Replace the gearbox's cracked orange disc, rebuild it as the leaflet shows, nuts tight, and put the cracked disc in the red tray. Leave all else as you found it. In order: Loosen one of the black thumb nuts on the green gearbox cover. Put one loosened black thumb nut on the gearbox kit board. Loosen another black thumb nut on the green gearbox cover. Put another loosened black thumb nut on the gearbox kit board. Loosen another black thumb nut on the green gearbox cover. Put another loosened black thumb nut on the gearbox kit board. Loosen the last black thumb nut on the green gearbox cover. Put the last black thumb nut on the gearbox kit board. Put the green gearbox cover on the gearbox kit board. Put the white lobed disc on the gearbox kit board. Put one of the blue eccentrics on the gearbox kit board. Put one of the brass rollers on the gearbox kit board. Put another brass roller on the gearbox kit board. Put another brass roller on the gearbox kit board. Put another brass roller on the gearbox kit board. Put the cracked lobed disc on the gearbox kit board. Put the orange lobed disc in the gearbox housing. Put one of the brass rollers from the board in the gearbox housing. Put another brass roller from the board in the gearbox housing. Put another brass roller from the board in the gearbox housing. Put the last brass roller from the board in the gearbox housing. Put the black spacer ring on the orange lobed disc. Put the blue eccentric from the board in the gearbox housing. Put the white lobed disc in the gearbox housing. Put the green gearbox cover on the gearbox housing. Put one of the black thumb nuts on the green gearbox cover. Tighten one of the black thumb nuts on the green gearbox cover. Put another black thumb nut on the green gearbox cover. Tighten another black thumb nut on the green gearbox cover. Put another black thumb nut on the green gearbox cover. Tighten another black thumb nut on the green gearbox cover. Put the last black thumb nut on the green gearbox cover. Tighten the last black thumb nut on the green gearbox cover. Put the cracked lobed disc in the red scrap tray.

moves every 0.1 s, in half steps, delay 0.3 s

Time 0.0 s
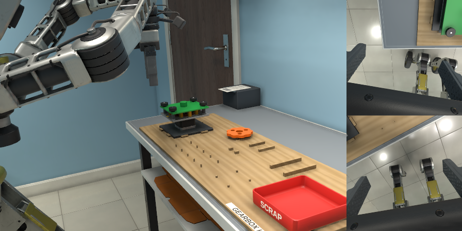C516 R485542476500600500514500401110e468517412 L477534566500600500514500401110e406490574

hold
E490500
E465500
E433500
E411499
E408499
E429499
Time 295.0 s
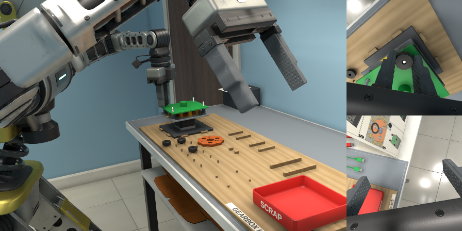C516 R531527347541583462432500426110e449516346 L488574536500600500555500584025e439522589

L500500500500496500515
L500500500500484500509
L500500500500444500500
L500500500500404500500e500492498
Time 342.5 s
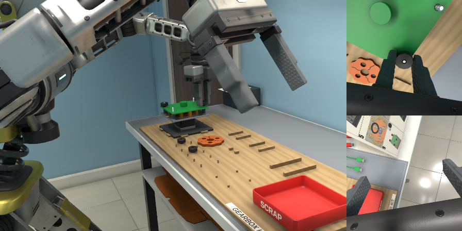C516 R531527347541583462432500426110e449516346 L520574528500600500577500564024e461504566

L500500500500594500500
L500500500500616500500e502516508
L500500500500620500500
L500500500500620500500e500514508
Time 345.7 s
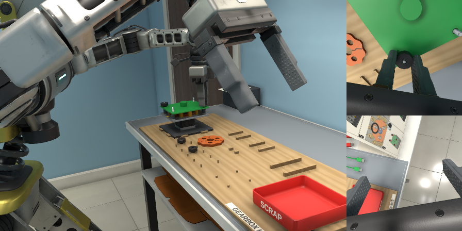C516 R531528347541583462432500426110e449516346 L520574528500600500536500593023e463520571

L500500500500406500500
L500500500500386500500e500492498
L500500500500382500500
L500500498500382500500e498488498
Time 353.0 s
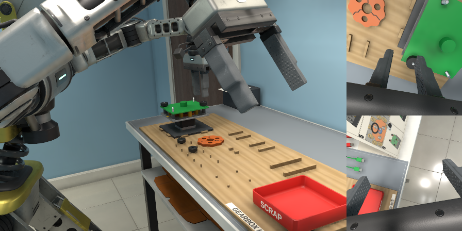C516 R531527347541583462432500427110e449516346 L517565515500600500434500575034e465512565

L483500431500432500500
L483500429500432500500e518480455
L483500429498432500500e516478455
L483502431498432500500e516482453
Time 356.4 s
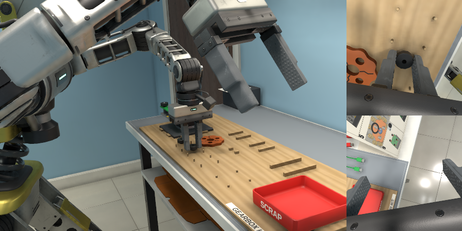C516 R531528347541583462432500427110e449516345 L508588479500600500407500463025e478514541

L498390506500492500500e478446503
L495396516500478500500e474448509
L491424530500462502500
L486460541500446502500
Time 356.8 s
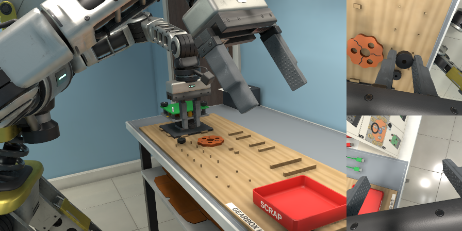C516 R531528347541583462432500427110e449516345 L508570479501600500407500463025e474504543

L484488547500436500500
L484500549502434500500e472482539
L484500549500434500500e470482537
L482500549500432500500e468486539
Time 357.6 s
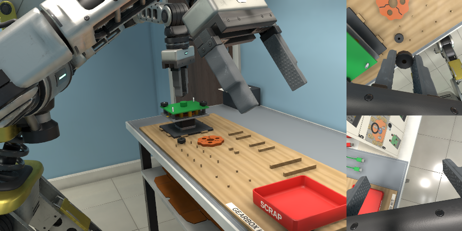C516 R531528347541583462432500427110e449516345 L502557496500600500464500407025e461495558

L482500549500432502500e465492532
L484500549500434502500
L486502547502438500500
L486508541502446500500
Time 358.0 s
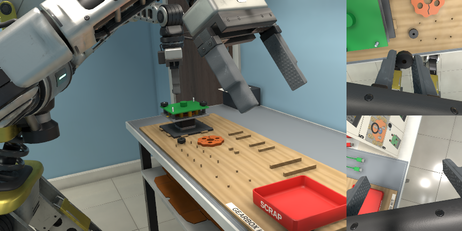C516 R531528347541583462432500426110e449516345 L498557509500600500520500402025e454493565

L491518530500460500500
L495530516500478500500
L498528506500490500500
hold
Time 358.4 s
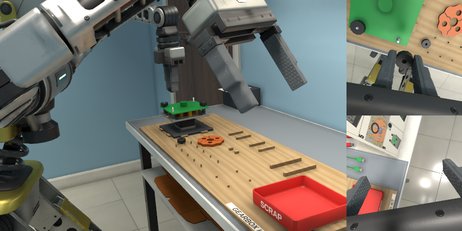C516 R531527347541583463432500426110e449516345 L496558517500600500554500416025e448494571

hold
L500500500
hold
L500510500
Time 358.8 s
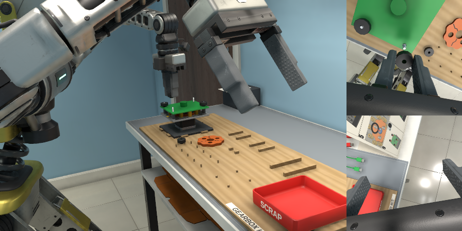C516 R531528347541583462432500427110e449516345 L495562518500600500560500420025e448495572

L500530500e506502496
L500538500
L500530500
L500520500
L500516500
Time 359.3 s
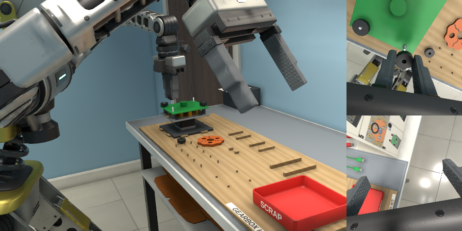C516 R531528347541583462432500427110e449516345 L495566518500600500560500420025e449496571

L500514500
L500516500
L500514500e506514504
hold
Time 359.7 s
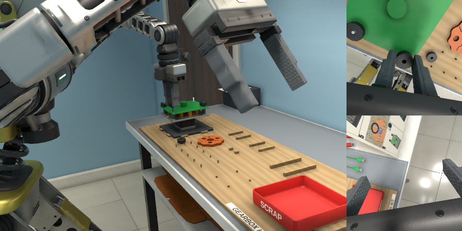C516 R531528347541583462432500426110e449516345 L495571518500600500560500420025e451497572

hold
L500502500500546500500
L500502500500590500500
L500502500500608500500e504518508
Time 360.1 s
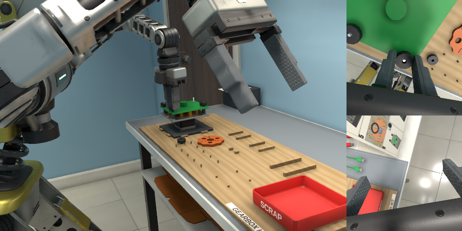C516 R531528347541583462432500426110e449516346 L495573518500600500560500420025e451499572

L500502500500612500500
L500502500500612500500
L500502500500612500500e504516506
L500502500500612500500
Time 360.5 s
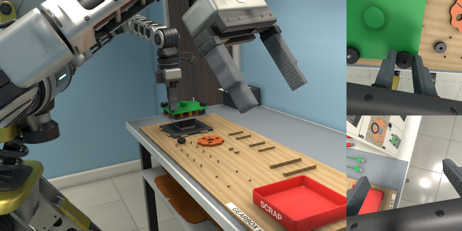C516 R531528347541583462432500426110e449516346 L495573518500600500502500400025e452503574

L500502500500610500500e504512502
L500502500500610500500
L500502500500610500500
L500502500500610500500e504514504
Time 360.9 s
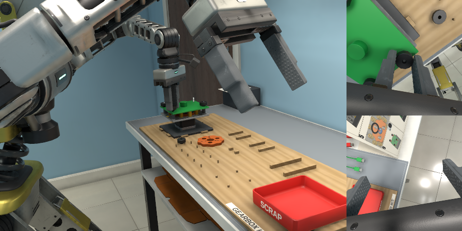C516 R531527347541583462432500426110e449516346 L495573518500600500422500438025e453506575

L500502500500610500500
L500502500500612500500
L500502500500612500500e502510502
L500502500500610500500
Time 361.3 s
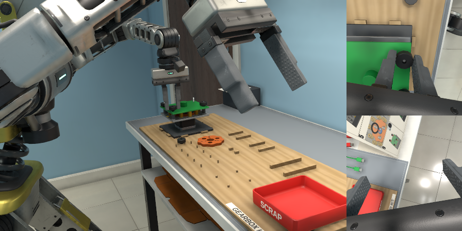C516 R531527347541583462432500426110e449516345 L495573518500600500400500503025e453509576

L500502500500610500500
L500502500500610500500e502510502
L500502500500610500500
L500502500500610500500
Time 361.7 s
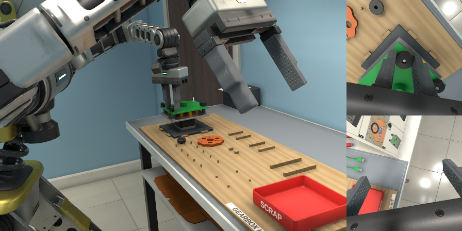C516 R531528347541583462432500427110e449516345 L495573518500600500442500582025e454512577

L500502500500610500500e502512502
L500502500500612500500
L500502500500604500500e502506500
L500502500500566500500
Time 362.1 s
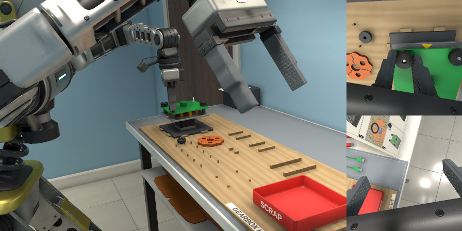C516 R531528347541583462432500426110e449516346 L495573518500600500519500598025e454514577

hold
hold
hold
L500502500500494500515
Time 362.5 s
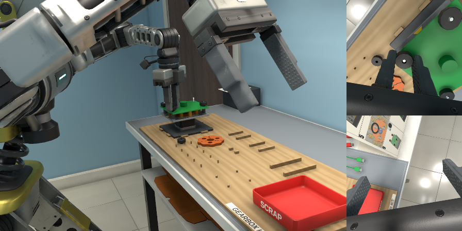C516 R531527347541583462432500426110e449516346 L495573518500600500564500577025e454515578

L500502500500482500509
L500500500500444500500
L500500500500404500500e500490496
L500500500500384500500
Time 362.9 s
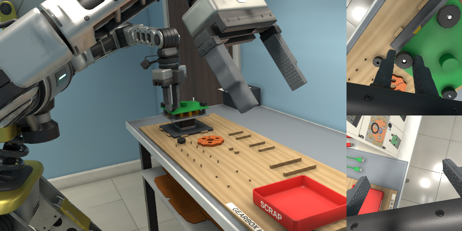C516 R531528347541583462432500426110e449516345 L495573518500600500562500579040e454515578

L502498500500382500500
L500500500500382500500e498486496
L500500500502380500500
L500500498500380500500
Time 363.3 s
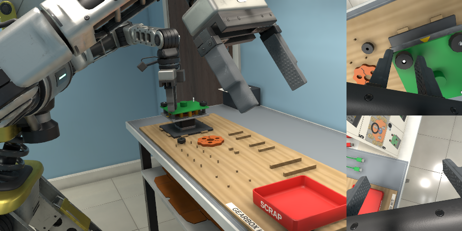C516 R531527347541583462432500427110e449516345 L495573518500600500497500600034e454514577

L500500500500380500500e498486496
L500500502500380500500
L500498500500380500500e496482494
L500500500500382500500
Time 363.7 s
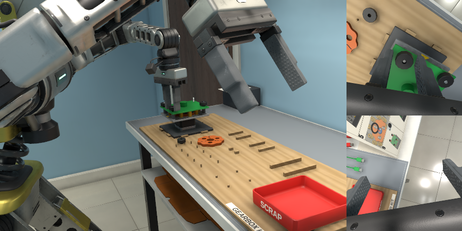C516 R531528347541583462432500427110e449516345 L495573518500600500415500553034e454511577

L500500500500382500500
L500500500500380500500e498484494
L500500500500380500500
L500500498500380500500e498480492
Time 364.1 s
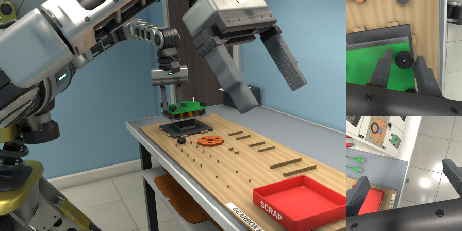C516 R531528347541583462432500427110e449516346 L495573518500600500405500468034e453508576

L500500500500380500500
L500500500500382500500
L500500500500382500500e496480492
L500500500500380500500
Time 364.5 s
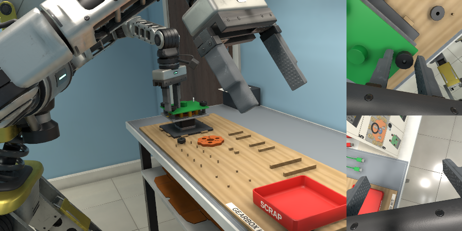C516 R531527347541583462432500426110e449516345 L495573518500600500464500407034e452504574

L500498500500380500500e494478490
L500500500500380500500
L500500500500380500500e498496498
L500500500500382500500
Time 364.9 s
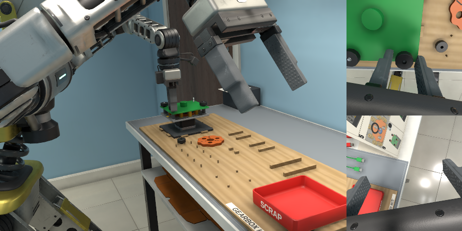C516 R531528347541583462432500427110e449516345 L495573518500600500539500408034e452500573

L500500502500382500500
L500500500500380500500
L500500500500388498500e497478488
L500500500500430500500
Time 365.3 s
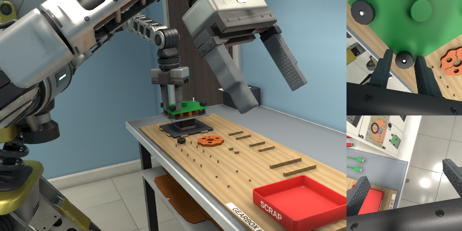C516 R531527347541583462432500426110e449516346 L495573518500600500596500471034e451498572

L500500500500474500500
hold
L500500500
L500500500500500500480
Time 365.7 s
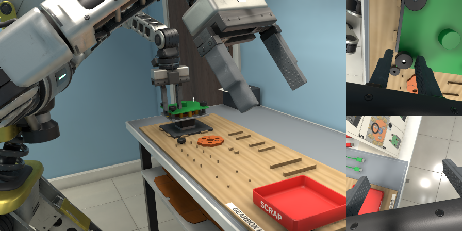C516 R531528347541583462432500427110e449516345 L495573518500600500594500535034e451495570

hold
L500500500
hold
L500500500500508500500
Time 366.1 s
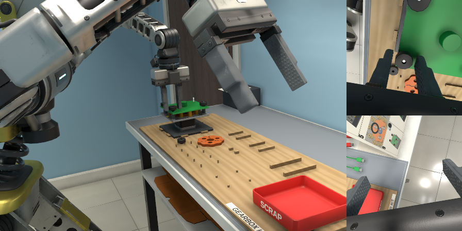C516 R531528347541583462432500427110e449516345 L495573518500600500594500535025e451495570

L500500500500550500500
L500500500500594500500e504518508
L500500500500616500500
L500500500500618500500
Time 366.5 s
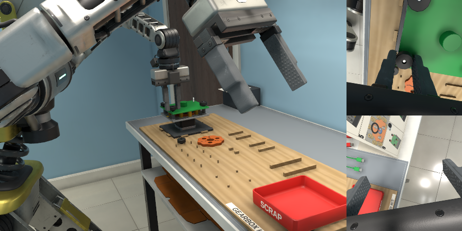C516 R531528347541583462432500427110e449516345 L495573518500600500598500521025e451496571

L500500500500620500500e504518510
L500500500500620500500
L500500500500620500500
L500500500500620500500e504516506
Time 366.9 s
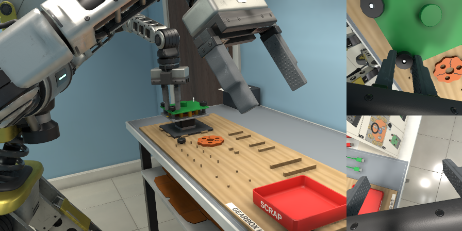C516 R531527347541583462432500426110e449516346 L495573518500600500586500449025e452501573

L500500500500620500500
L500500500500620500500
L500500500500620500500e504514502
L500500500500620500500
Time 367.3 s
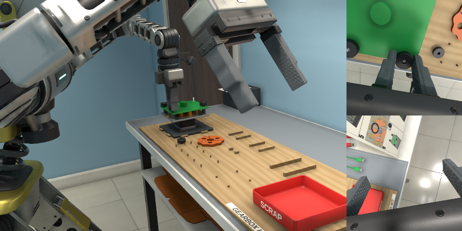C516 R531527347541583462432500426110e449516345 L495573518500600500515500401025e453505575

L500500500500620500500
L500500500500620500500e504516504
L500500500500620500500
L500500500500620500500e502510502
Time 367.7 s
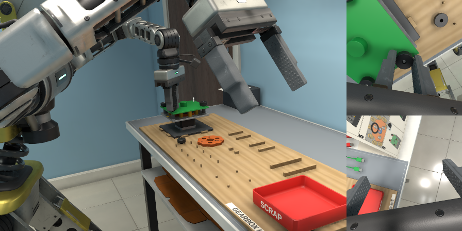C516 R531528347541583462432500427110e449516346 L495573518500600500425500434025e453509576

L500500500500620500500
L500500500500620500500
L500500500500620500500e502510502
L500500500500620500500
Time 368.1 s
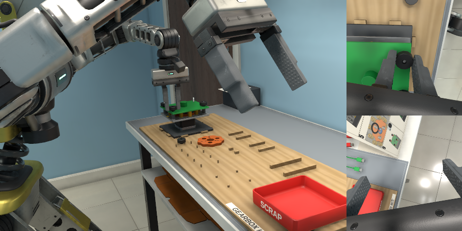C516 R531528347541583462432500426110e449516346 L495573518500600500400500505025e454511577

L500500500500620500500
L500500500500620500500e502510502
L500500500500620500500
L500500500500620500500e502506500
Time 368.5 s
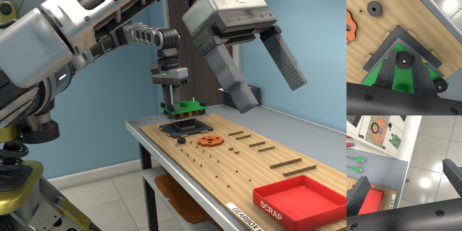C516 R531528347541583462432500426110e449516346 L495573518500600500440500580025e454514577

L500500500500620500500
L500500500500612500500
L500500500500570500500
L500500500500526500500
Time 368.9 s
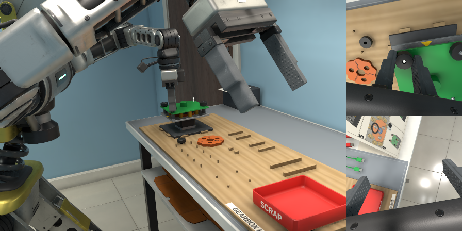C516 R531527347541583462432500426110e449516346 L495573518500600500524500597025e455516578

hold
hold
L500500500500496500514
L500500500500484500510e500494498
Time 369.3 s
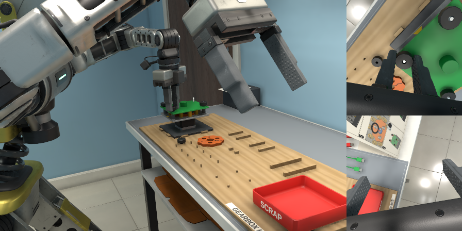C516 R531528347541583462432500426110e449516346 L495573518500600500562500579025e455518578

L500500500500444500500
L500500500500404500500e498488498
L500500500500384500500
L500500500502382500500e498486498
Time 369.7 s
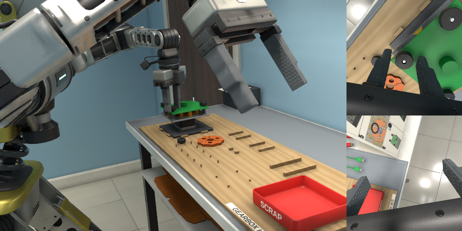C516 R531527347541583462432500427110e449516346 L495573518500600500546500589035e455517578

L500500500500380500500
L500500500500380500500
L500500500500380500500e498486496
L500500500500380500500
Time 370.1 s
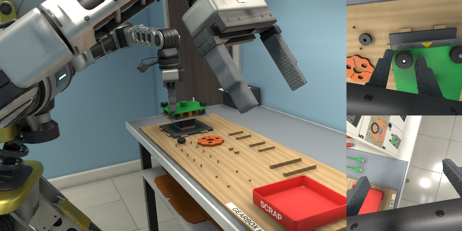C516 R531528347541583462432500427110e449516345 L495573518500600500463500593035e454514577

L500498500500382500500
L500500500500382500500e498486496
L500500500500380500500
L500500500500380500500e498484494
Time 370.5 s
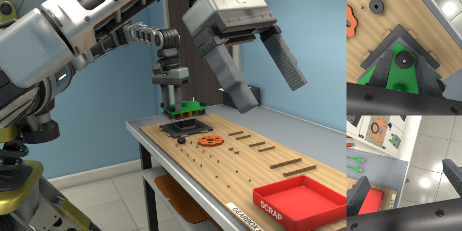C516 R531528347541583462432500427110e449516346 L495573518500600500405500531035e454512577

L500500500500380500500
L500500500500380500500
L500500500500380500500e498484494
L500500500500382500500
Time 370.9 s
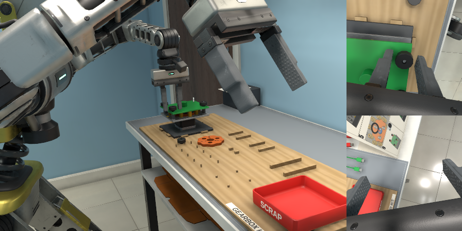C516 R531528347541583462432500427110e449516346 L495573518500600500410500456035e453509576

L500500500500382500500e498480492
L500500500500380500500
L500500500500380500500
L500500500500380500500e496482492
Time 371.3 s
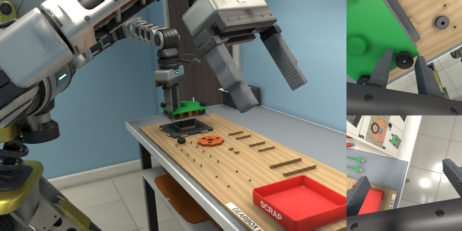C516 R531527347541583462432500427110e449516345 L495573518500600500477500403035e453506575

L500500500500380500500
L500498500500382500500e494478492
L500500500500382500500
L500500500500380500500
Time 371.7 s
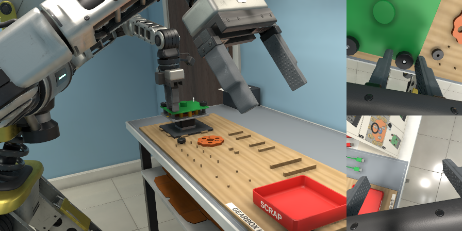C516 R531528347541583462432500427110e449516346 L495573518500600500569500428035e452502573

L500500500500380498500e495476488
L500500500500388498500
L500500500500430500500
L500500500500474500500
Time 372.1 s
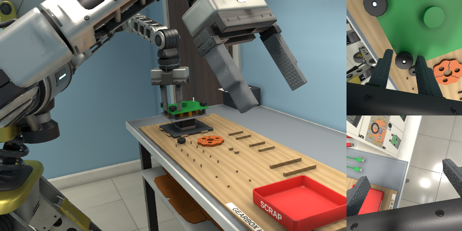C516 R531528347541583462432500426110e449516345 L495573518500600500600500496035e451497571

hold
hold
L500500500500500500480
hold
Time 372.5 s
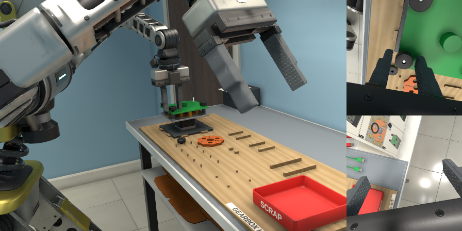C516 R531528347541583462432500426110e449516345 L495573518500600500593500538035e451496570

L500500500
hold
L500500500500510500500
L500500500500550500500
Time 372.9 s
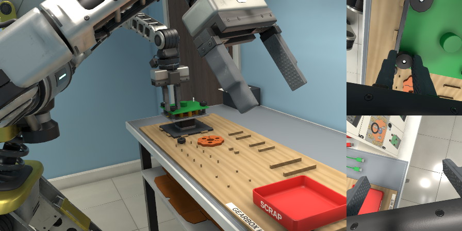C516 R531528347541583462432500427110e449516345 L495573518500600500593500538023e451496570

L500500500500594500500e504516508
L500500500500616500500
L500500500500620500500
L500500500500620502500e504520508
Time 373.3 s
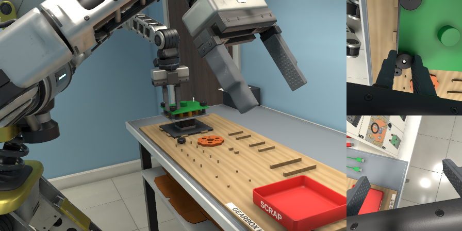C516 R531528347541583462432500426110e449516345 L495573518500600500600500492023e451498571

L500500500500620502500
L500500500500620500500e504516506
L500500500500622500500
L500500500500622502500
